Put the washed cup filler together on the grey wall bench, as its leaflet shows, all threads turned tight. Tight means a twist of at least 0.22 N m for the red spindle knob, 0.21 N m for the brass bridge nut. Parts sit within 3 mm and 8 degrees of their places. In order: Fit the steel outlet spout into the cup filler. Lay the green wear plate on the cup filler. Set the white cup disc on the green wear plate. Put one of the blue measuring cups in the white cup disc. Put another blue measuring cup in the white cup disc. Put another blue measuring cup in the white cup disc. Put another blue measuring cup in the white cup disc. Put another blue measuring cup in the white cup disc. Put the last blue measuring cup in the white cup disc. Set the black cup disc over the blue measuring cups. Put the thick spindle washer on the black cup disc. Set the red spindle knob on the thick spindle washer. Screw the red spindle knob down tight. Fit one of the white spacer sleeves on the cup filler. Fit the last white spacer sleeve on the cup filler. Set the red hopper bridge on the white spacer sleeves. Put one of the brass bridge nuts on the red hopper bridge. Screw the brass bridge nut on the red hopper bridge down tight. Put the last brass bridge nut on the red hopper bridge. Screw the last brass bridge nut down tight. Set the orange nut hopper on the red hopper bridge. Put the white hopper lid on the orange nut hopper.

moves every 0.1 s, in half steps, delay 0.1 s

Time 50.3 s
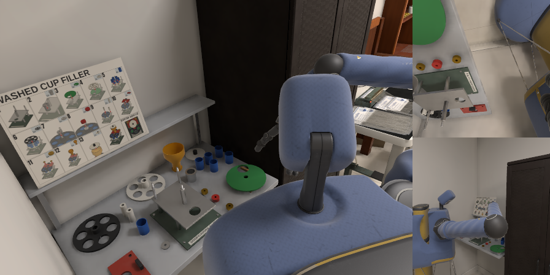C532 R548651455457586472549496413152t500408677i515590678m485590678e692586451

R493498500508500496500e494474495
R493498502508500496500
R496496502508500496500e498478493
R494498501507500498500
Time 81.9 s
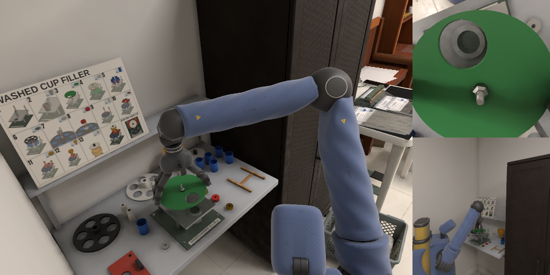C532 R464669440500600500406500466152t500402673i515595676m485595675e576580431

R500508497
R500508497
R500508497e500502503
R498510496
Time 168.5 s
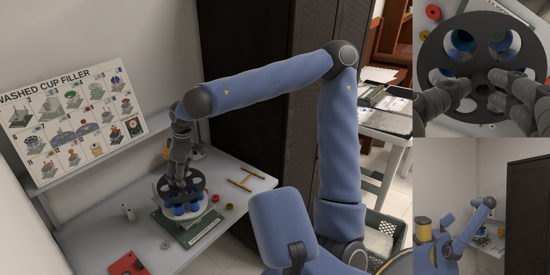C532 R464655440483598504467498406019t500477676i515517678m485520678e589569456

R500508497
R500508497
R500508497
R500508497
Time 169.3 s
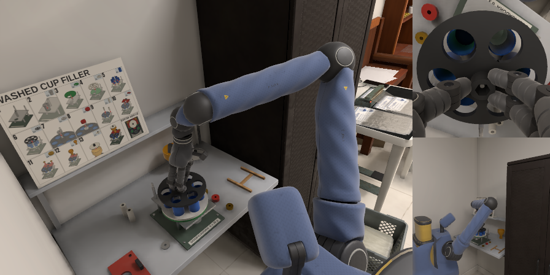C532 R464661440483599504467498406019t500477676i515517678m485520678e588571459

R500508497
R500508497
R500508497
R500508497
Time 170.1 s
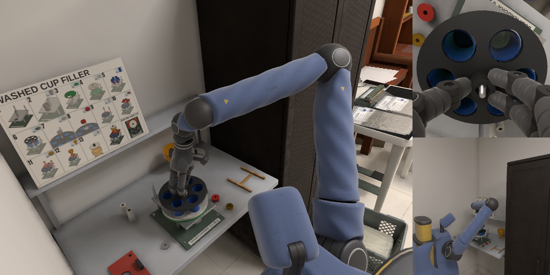C532 R464665440483598504467498406019t500477676i515517678m485520678e588572461

R500506497e501506508
R500498497
hold
hold
hold
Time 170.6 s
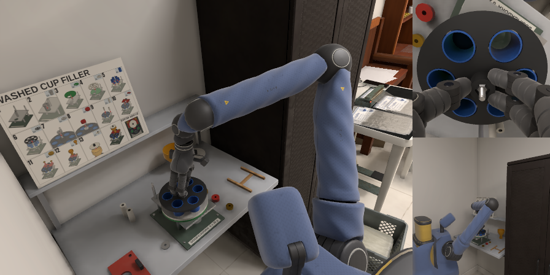C532 R464666440483598504467498406019t500477676i515517677m485520678e588573461

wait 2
Rt500515495i500488496m500487495
R500498497502498501500t500506498i500496498m500495498
Rt500499500i500501500m500501500
R500492497500502500500t500498500i500502500m500502500
R500474497t500497500i500503500m500503500
R500454497t500497500i500504500m500504500
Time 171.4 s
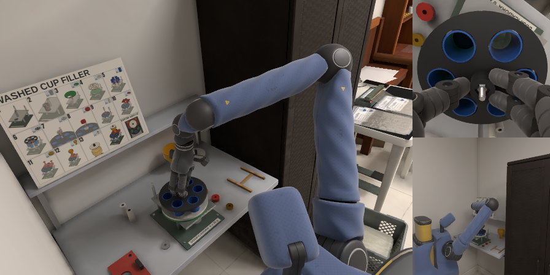C532 R464665440483598504466498406024t500474676i515519678m485522678e588572460

R500448497t500495500i500509500m500506500
R498456499t500497500m500505500e509488482
R498476496m500504500e507492488
hold
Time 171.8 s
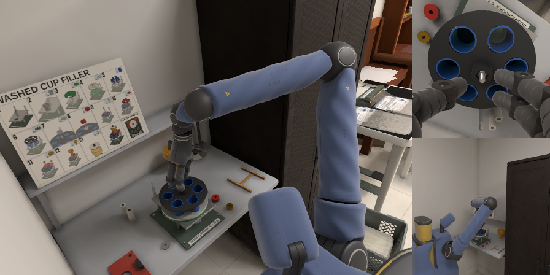C532 R464655440483598504466498406035t500470676i515527678m485527678e590569456

hold
hold
R500498497
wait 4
Rt500496501i500503501m500503501
Rt500482506i500518505m500518505
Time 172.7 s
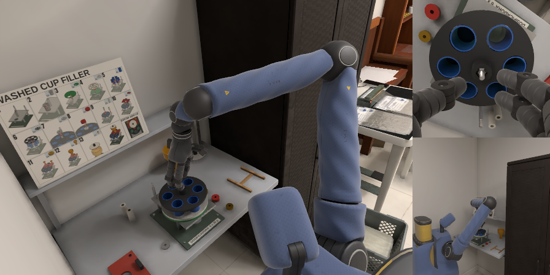C532 R464655440483598504466498406037t500469677i515529678m485529678e590569456

Rt500464506i500537505m500539505
Rt500449500i500552500m500547501
Rt500459496m500543495
Ri500525495m500527494
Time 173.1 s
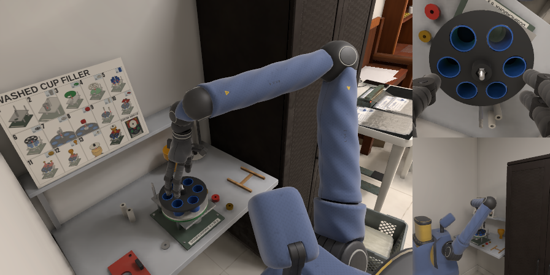C532 R464655440483598504466498406135t500420680i515578682m485577682e590569456

Rt500488496i500512496
Rt500492498
Rt500495498
R498496496503492500500t500508500i500492500m500491500
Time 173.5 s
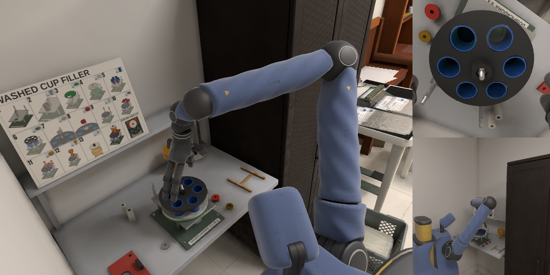C532 R464655440483598504466498406152t500407677i515590678m485590678e590569456

R498492496504480498500t500513500i500488500m500488500
R498492496507468498500t500511500i500488500m500488500
R496494495508454496500t500509499i500489499m500489499e493500502
R496494492512442494500t500507500i500489500m500489500e484504508
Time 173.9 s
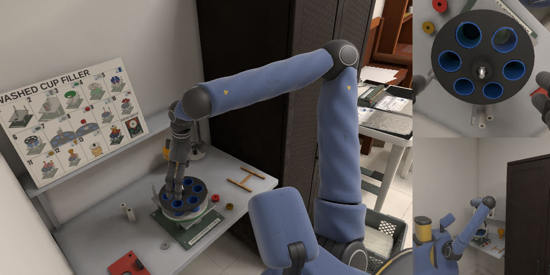C532 R464654440484599505490503401132t500421677i515575678m485575678e589568455

R492496491513434492500t500506500i500488500m500488500e484496495
R488496486513428492500t500506500i500488500m500488500e484484478
R484494481513424492500t500507499i500488500m500488500e483478470
R481494479514420491500t500508499i500488500m500488500e470490487
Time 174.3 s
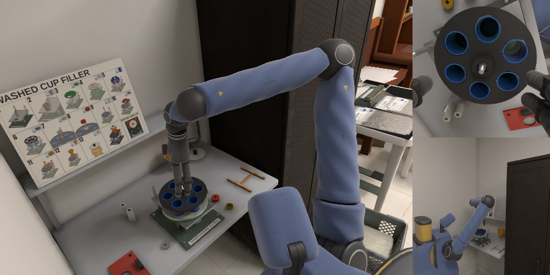C532 R462654438486599506543512411108t500430677i515560678m485560678e584565451

R478498476514420491500t500509500i500488500m500488500e461498499
R475500474512422491500t500509500i500488497m500488497e465492487
R474498471510422490500t500510500i500488492m500488492e468482469
R474498468510422490500t500510500i500487486m500487486e466484472
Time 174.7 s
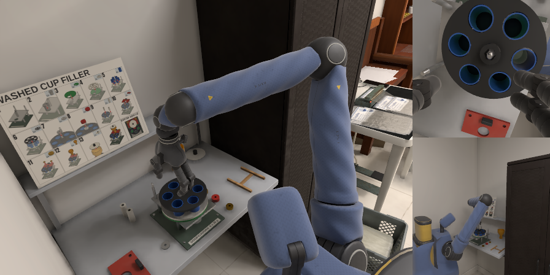C532 R456654433489599508587513453082t500441677i515545675m485545675e576563446

R471500469510420490500t500510500i500488485m500488485e458496493
R473504470510420490500t500510497i500489490m500489490e457496491
R473504470510422490500t500512490i500497495m500497495e466488472
R472504467508422489500t500512486i500497499m500497499e467484463
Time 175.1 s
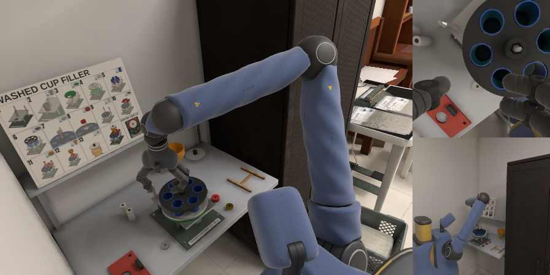C532 R450654426492599510599507513055t500454673i515531660m485531660e567560441

R474504468508422489500t500512486i500498500m500498500e460498487
R473508470506422489500t500510491e460504497
R473514473506420489500t500503501i500498500m500498500
R475514469507420488500t500501503i500495498m500495498
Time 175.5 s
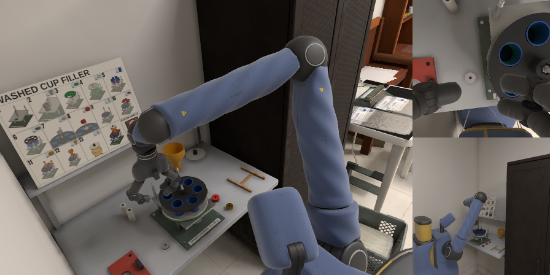C532 R444657420494599511574497567040t500467660i515529660m485529660e559559437

R477514468505420486500t500498499i500499500m500499500
R477518471504422488500t500501496i500501500m500501500
R482526474501420488500t500502497e467506501
R486534475501420488500t500503498i500501500m500501500e468512513
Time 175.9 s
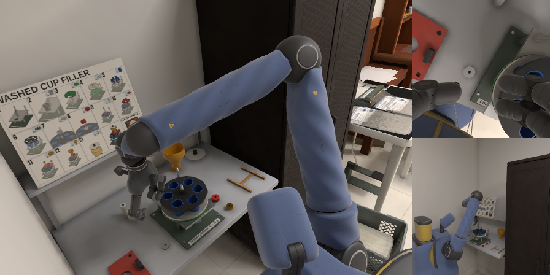C532 R440661414497599512521489597039t500467659i515529660m485529660e551557430

R489542477501422488500
R498554479498422489500t500502500
R507570480496422489500
R517582490494432491500
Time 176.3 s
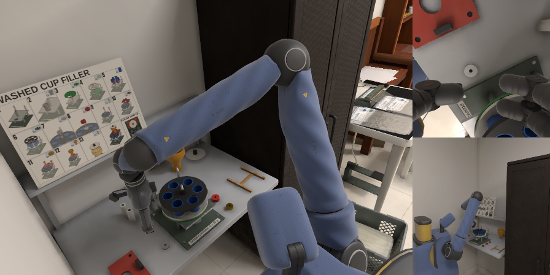C532 R439674410499599510462490592037t500470658i515529660m485529660e546559432

R527588497492448494500
R527580500490470497500e497528555
R523568502488488499500
R514554501490498500500
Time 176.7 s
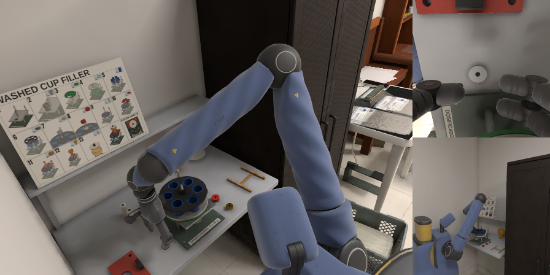C532 R444692410501600504438498579037t500470659i515529660m485529660e544565442

R507542500494504501500
R502526497497506500500
R500510497
hold
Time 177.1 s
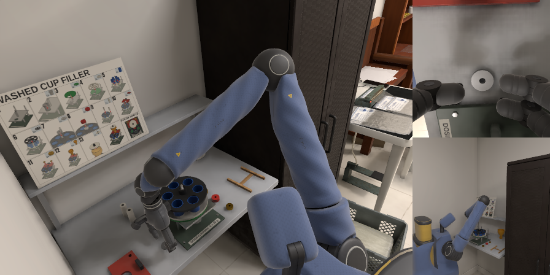C532 R445699410500600500441500580037t500470659i515529660m485529660e542568448

hold
hold
R500500497
R498504496
R498508496
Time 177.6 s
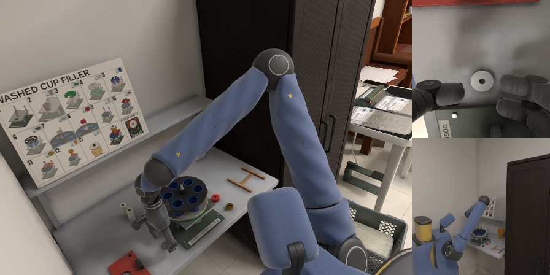C532 R445699410500600500441500580037t500470659i515529660m485529660e542569448

R498510496
R501510496
R501510496
R500508497
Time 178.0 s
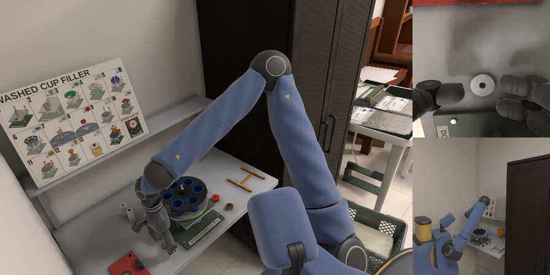C532 R445702410500600500441500580037t500470659i515529660m485529660e540570449

R500510497
R500510497
R500510497499500502500
R500510497
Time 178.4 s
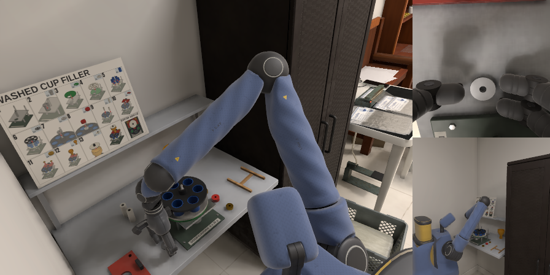C532 R445704410500600500441500580037t500470659i515529660m485529660e539571450

R501508498500500500500
R500508497
R500506497
hold
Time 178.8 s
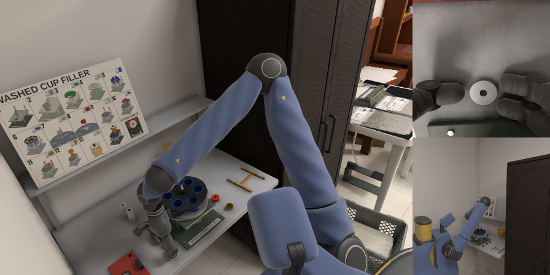C532 R445706410500600500441500580036t500470658i515529659m485529659e538572451

R500498497
Rt500499500i500501501m500501501
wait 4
Rt500505500i500495500m500495500
hold
Rt500505500i500495500m500495500
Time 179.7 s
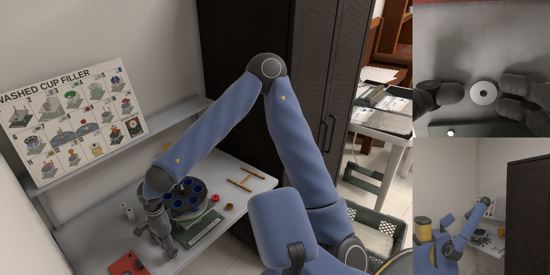C532 R445706410500600500441500580031t500473658i515526660m485526660e538572451

Rt500503500i500495500m500495500
Rt500502500i500495500m500495500
Rt500502500i500495500m500495500
R498500499t500503500i500495500m500495500
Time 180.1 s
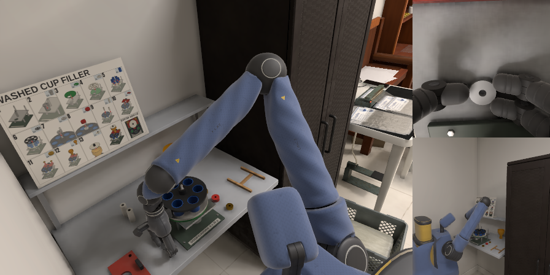C532 R445706410500600500441500580022t500475659i515520660m485520660e538572451

Rt500501500i500495500m500500501
Rt500499500i500495500m500501500
Rt500501499i500499499m500499499
Rt500503499m500497499
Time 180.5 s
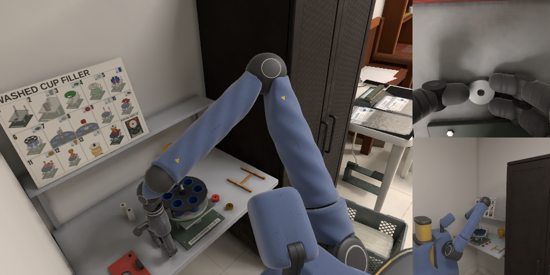C532 R445706410500600500441500580020t500475658i515516660m485520660e538572451

hold
Rt500504499i500499500m500496499
hold
hold
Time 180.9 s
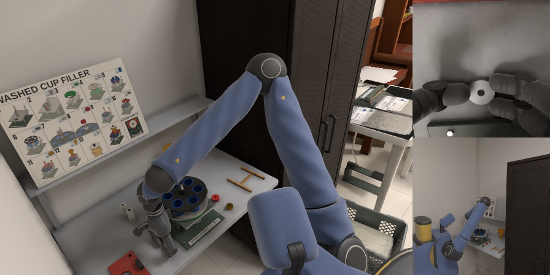C532 R445706410500600500441500580020t500476658i515517660m485520660e538572451

R500482497501496498500
R500460497501490498500
R495438496504486498500
R490426497504486498500
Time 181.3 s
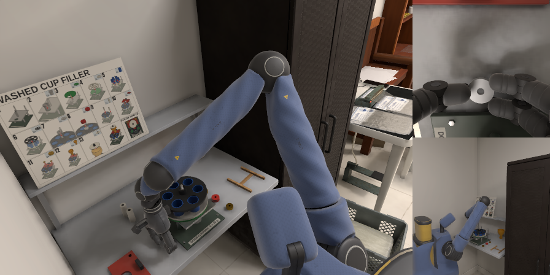C532 R445699410501600501436500576019t500477659i515518660m485519660e541568447

R484408498504492498500e525464449
R486396505504502498500e532462444
R497392518504514498500
R511394536503524500500
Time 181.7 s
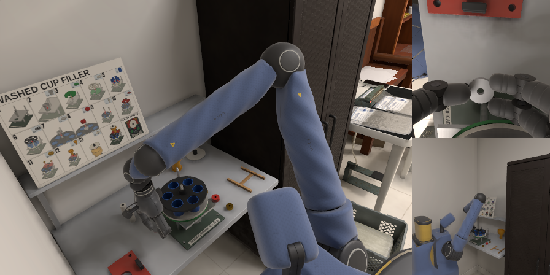C532 R443677412502600504436498577019t500477659i515518660m485519660e549560436

R529406554502538501500
R546424566500550503500
R557442574500556503500
R560458577499558502500
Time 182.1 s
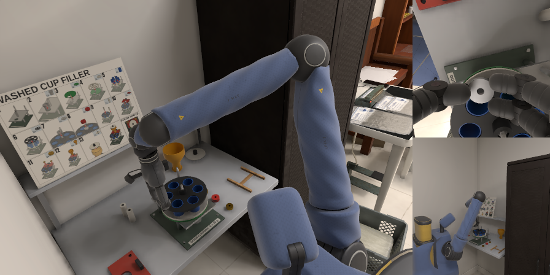C532 R452660426500600503467498594019t500477659i515518660m485519660e565558437

R554474565499558502500
R545488553500554500500e545510523
R529502534500546500500e526510522
R515512516500538500500
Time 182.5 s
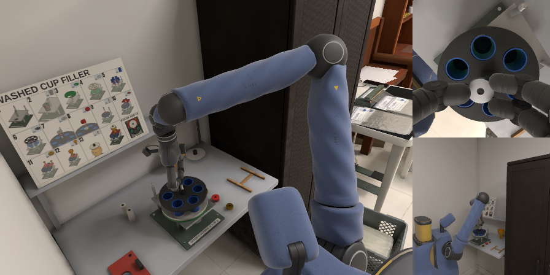C532 R462656438499600500506500600019t500477659i515518660m485519660e576561444

R507520508498526499500
R502522501500516500500
R500514497
Ri500497498
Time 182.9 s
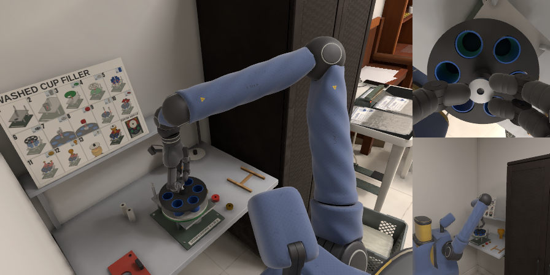C532 R463661440499600500520500598019t500477659i515518660m485519660e576563448

hold
hold
R501498498498500499500t500502499i500498499m500498499
R502498501494500501500
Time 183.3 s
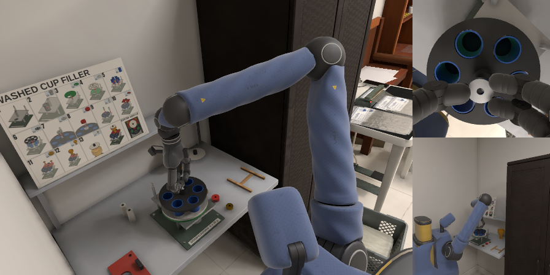C532 R463661440500600500520501598019t500476659i515517660m485519660e576564448

R504500505493500502500
R504502505493500502500
R501504498497500500500
R498506496
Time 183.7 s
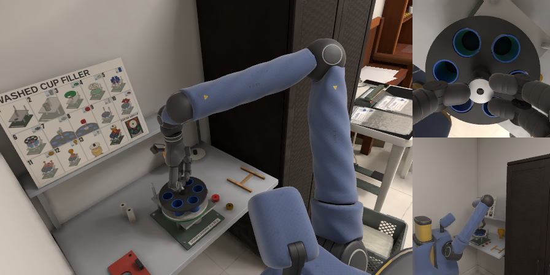C532 R464662441498600495520505598019t500476659i515517660m485519660e578566452

R498508496
R500510497
R500510497
R500508497
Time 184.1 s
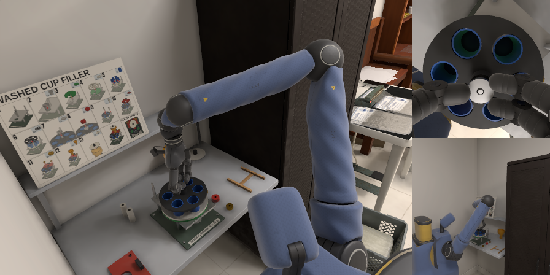C532 R463664440499600495520505598019t500476659i515517660m485519660e578567454

R500508497
R500508497
R500510497
R500508497
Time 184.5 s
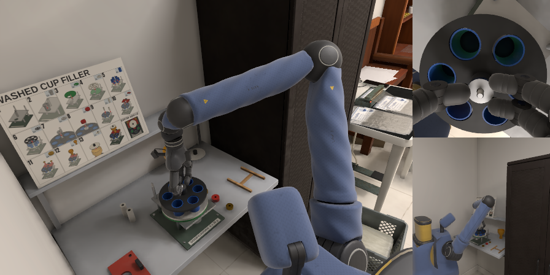C532 R463666440498600495520505598019t500476658i515518660m485519660e577568455

R500498497
hold
hold
hold
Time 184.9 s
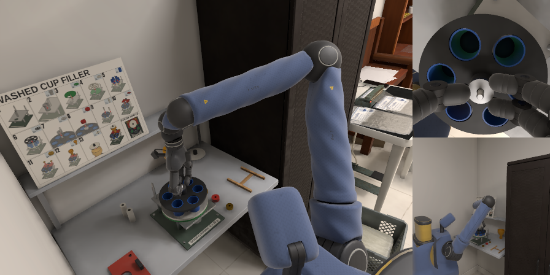C532 R463666440498600495520505598019t500476658i515518660m485519660e577568455

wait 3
Rt500501500i500499500m500499500
Rt500499500i500501500m500501500
Rt500498500i500502500m500502500
Rt500497500i500503500m500503500
Rt500493500i500509500m500508500
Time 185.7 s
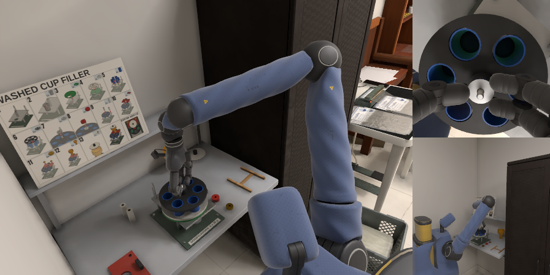C532 R463666440498600495520505598023t500475658i515519660m485520660e577568455

Ri500510500m500509500
Rt500496500
Rt500499500m500503500
hold
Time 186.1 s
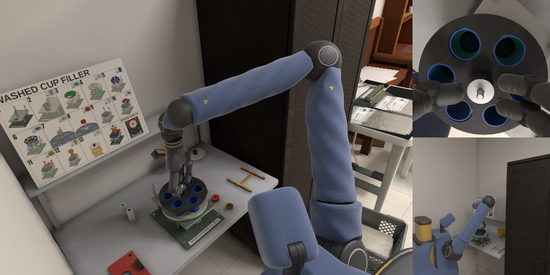C532 R463666440498600495520505598037t500469658i515529660m485529660e577568455

hold
R500482497
R500458497
R500446497
R500450497
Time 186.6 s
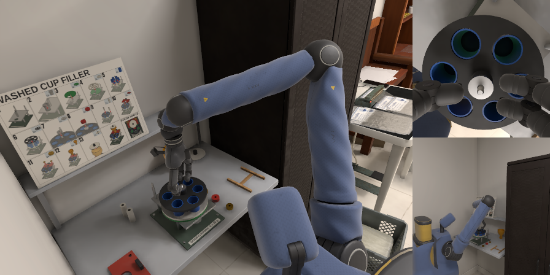C532 R463661440498600495520505598037t500469658i515529660m485529660e578565451

R500466497
hold
hold
hold
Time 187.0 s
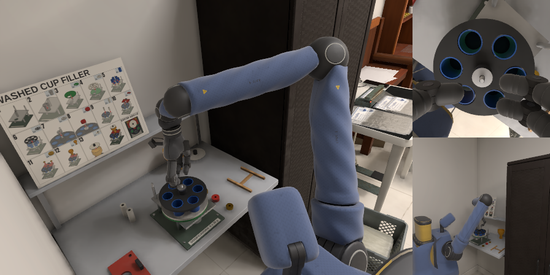C532 R463655440498600495520505598037t500469658i515529660m485529660e579564449

hold
Rt500499501i500501501m500501501
Rt500488507i500512507m500513507
Rt500457513i500544514m500544514
Rt500432505i500564508m500564508
